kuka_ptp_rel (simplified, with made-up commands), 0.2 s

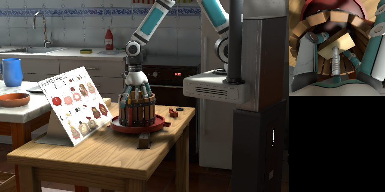R joints -37 20 125 1 39 -166, 384 248 123, -6 -3 -100, -93 -37 7, 53, tips 0 -48 150, 112 -37 129, 15 23 145, -15 22 145, -111 -36 130. Torso joints 678. Base. Camera -782 1650 578, 61 -76 -23, -78 -62 -2

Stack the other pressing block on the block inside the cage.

PTP_REL {A1 -0.04, A2 -1.33, A3 -0.06, A4 -0.03, A5 1.38, A6 0.07}
GRIP(54.7)
SET_thumb({thumb_x 0.0, thumb_y 11.9, thumb_z -4.0})
SET_index({index_x 1.3, index_y 0.0, index_z -0.2})
SET_middle({middle_x 5.9, middle_y 7.5, middle_z 2.0})
SET_ring({ring_x -6.0, ring_y 7.6, ring_z 2.0})
SET_little({little_x 0.0, little_y -0.8, little_z 1.0})
